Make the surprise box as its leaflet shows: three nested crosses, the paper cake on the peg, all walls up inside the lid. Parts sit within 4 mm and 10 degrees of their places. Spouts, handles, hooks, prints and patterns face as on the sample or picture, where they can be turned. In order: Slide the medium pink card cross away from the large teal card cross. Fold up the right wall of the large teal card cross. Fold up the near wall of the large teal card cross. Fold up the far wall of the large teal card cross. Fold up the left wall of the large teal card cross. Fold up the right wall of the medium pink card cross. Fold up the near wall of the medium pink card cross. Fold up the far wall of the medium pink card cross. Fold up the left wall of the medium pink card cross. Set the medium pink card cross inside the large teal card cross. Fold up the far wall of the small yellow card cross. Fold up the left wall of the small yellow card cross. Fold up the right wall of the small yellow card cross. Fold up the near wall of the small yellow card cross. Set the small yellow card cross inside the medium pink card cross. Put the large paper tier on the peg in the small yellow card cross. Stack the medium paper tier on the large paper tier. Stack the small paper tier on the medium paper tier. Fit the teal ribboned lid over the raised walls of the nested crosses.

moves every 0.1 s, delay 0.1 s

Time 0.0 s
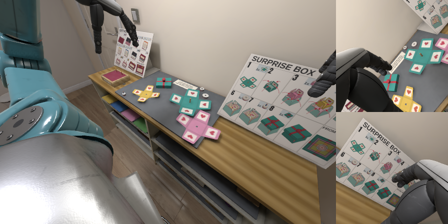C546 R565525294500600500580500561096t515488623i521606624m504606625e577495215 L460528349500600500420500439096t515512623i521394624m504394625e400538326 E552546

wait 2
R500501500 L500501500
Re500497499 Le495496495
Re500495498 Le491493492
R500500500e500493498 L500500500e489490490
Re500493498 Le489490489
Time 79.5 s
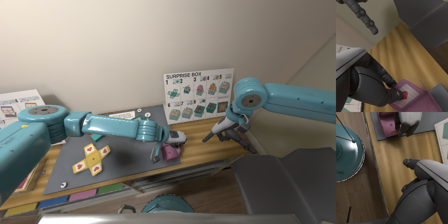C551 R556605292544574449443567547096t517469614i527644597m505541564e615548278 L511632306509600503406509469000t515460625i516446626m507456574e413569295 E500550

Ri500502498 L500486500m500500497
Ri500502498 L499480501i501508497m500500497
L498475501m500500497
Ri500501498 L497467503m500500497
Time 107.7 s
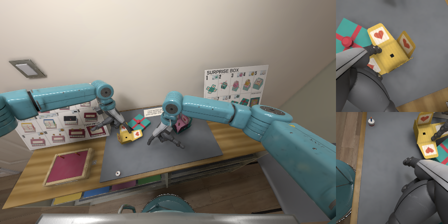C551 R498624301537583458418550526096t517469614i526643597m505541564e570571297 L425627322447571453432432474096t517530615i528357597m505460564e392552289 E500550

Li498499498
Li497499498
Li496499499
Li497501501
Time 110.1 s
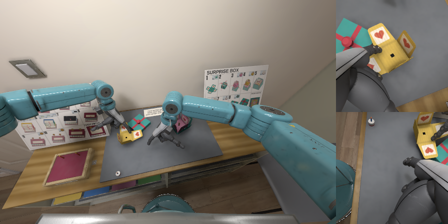C551 R498624301537583458418550526096t517469614i526643597m505541564e570571297 L425627322447571453432432474096t517530615i529357597m505460564e392552289 E500550

Li497499499
Li496501501
hold
hold
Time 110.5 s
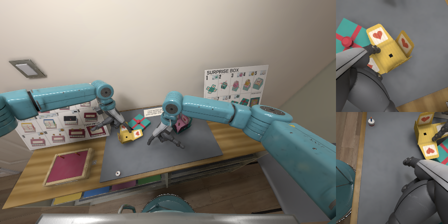C551 R498624301537583458418550526096t517469614i526643597m505541564e570571297 L425627322447571453432432474096t517530615i525357596m505460564e392552289 E500550

Li501501502
Li503501502
L502498497498499498500
L504496492497497496500i504500500
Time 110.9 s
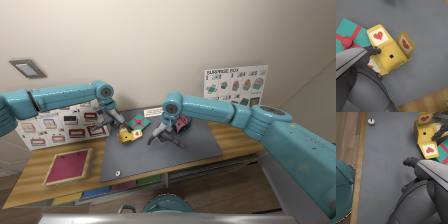C551 R498624301537583458418550526096t517469614i526643597m505541564e570571297 L425627322447571453432432474096t517530615i526358598m505460564e392552289 E500550

L508497487495495494500i502498498
L513501484494494492500i501497496
L517504483494494492500i498498498
L519505482494494492500i497499498
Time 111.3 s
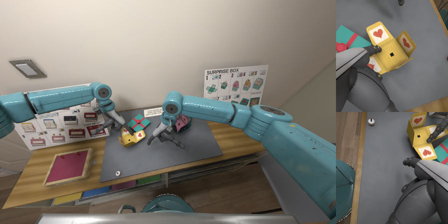C551 R498624301537583458418550526096t517469614i526643597m505541564e570571297 L430627316458571444427436474096t517530615i529356596m505460564e390553287 E500550

L519506482494494492500i496499499
L518508482494494492500i497499498
L515512486495495494500i498500500
L512518490497497496500i501501501e503509500
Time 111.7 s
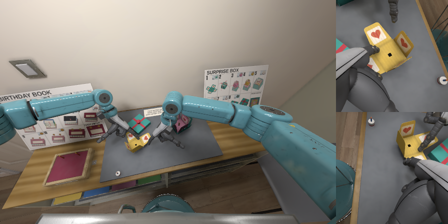C551 R498624301537583458418550526096t517469614i526643597m505541564e570571297 L439630308471570435423443473096t517530615i524355594m505460564e389558285 E500550

L508520494i503503504e505508502
L504518497i503503504
L501511498i503503504
Li502501501
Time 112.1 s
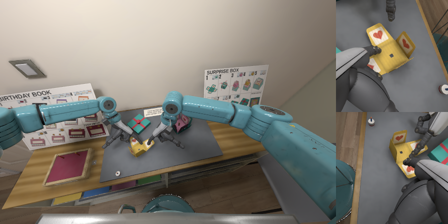C551 R498624301537583458418550526096t517469614i526643597m505541564e570571297 L441637306473570433422444473096t517530615i527357598m505460564e391560285 E500550

L500501500i501499498
Li499499498
Li497499498
Li497498497
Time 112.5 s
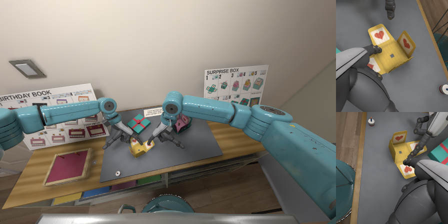C551 R498624301537583458418550526096t517469614i526643597m505541564e570571297 L441637306473570434422444473096t517530615i528357597m505460564e391561285 E500550

Li497499499
Li497501501
Li499501502
Li500501502
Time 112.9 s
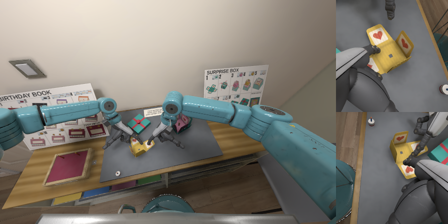C551 R498624301537583458418550526096t517469614i526643597m505541564e570571297 L441637306473570434422444473096t517530615i525357596m505460564e391561285 E500550

R494502497504500498500 Li501501502
R487506493509501495500 Li502501501
R481510490513502492500 Li503501500
R479512489515503491500 Li503499498
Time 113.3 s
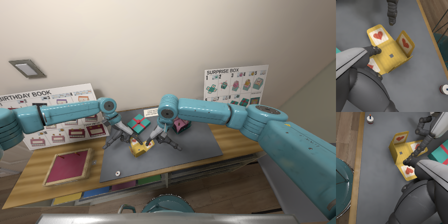C551 R495626300541584464420552531096t517469614i526643597m505541564e567571297 L441637306473570434422444472096t517530615i527357598m505460564e391561285 E500550

R481516491513502493500
R485521496508501496500 Li500499499
R489523500504501498500 Li497501501
R492522503
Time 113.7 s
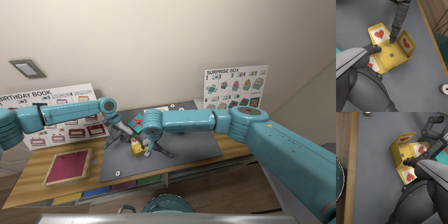C551 R488633298548584476426554541096t517469614i526643597m505541564e556572297 L441637306473570434422444473096t517530615i529356596m505460564e391561285 E500550

R496516502 Li496501501
Li497501501
R500503500i501500500 L499498501i498501501
L498496501i499501502
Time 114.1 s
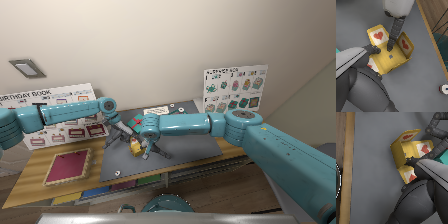C551 R486638298547585477426552542096t517469614i526643597m505541564e553575296 L441637306473570434422444473096t517530615i525358597m505460564e391561286 E500550

Ri502500500 L498493501i501501502
L498490502i503501502
Ri501499502 L497489502i503499498
L495488503
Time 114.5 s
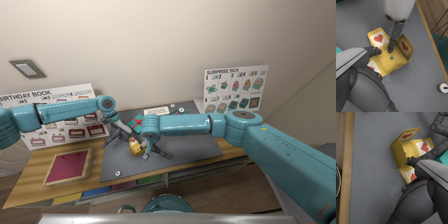C551 R486638298547585477426552543096t517469614i527644596m505541564e554575296 L440633307473570434422444472096t517530615i527359600m505460564e389559285 E500550

Ri500498503 L494488503i500498497
Ri500501498 L494488503i500499500
L496491502i499501501
Ri499501498 Li500499500
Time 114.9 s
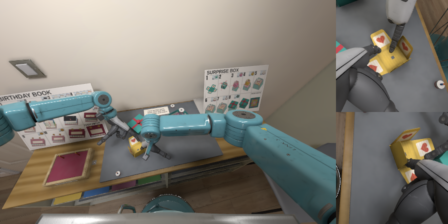C551 R486638298546586477426552543096t517469614i527644597m505541564e554575296 L438629308473570434422444472096t517530615i527357597m505460564e388557284 E500550

hold
Li500499499
Li500499498
R502500500i501501498 L499500502500501500500i500499498
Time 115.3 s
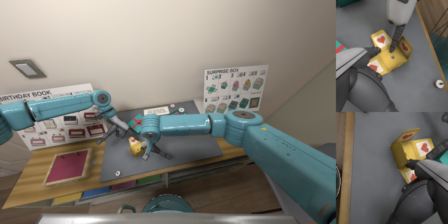C551 R486638298546586477426552543096t517469614i526644597m505541564e554575296 L438628308473570434422444473096t517530615i527357598m505460564e388557284 E500550

R504494499 L496500506502504501500i500498498
R506490498497501499500i502501498 L492499510504507503500
R505490497494505501500i501501498 L489498514506510504500
R504494497490508503500i500502498 L487498517507512504500i500499498
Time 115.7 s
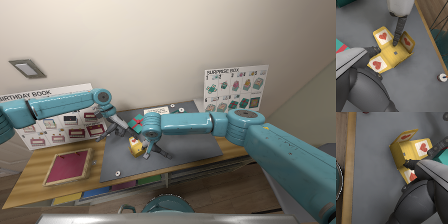C551 R487635298546585474426553542096t517469614i527642599m505541564e555575296 L435628311467571438422443476096t517530615i527356597m505460564e389556285 E500550

R504497497488510505500i499502498 L486498518507514504500i500499498
R505498498487510506500 L487498519508515505500
R505498498487510506500i500501498 L489498518508515505500i500501501e506491506
R504498498487510505500i500501498 L490498516508515505500
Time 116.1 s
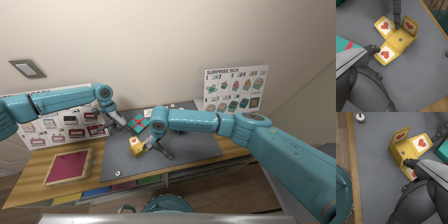C551 R489634296535582455428555543096t517469614i527644597m505541564e560577295 L429628319451575455421440485096t517530615i527355595m505460564e391554287 E500550

R504498497488510505500 L492498515508515505500
R504499498490509505500i500502498 L493499513507513504500
R502499499494506503500i500502498 L491502513506509503500
L489505512504506502500
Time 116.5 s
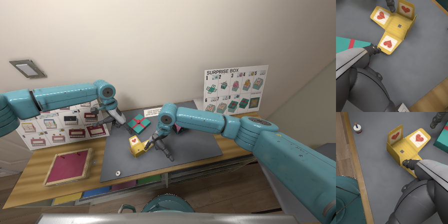C551 R490633294523575438430557544096t517469614i526643598m505541564e565580293 L425627326440575473423436494096t517530615i527357597m505460564e392552289 E500550

Ri500501498
hold
L500500500
Ri500501498
